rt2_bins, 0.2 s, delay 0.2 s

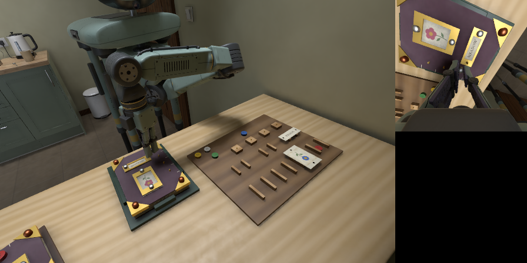R 528 -221 942, 0 0 -100, -98 -22 0, 9. Base. Camera 1003 -375 1324, -66 48 -58, 64 76 -10

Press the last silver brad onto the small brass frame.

0 127 126 127 128 128 127 255 128 128 128
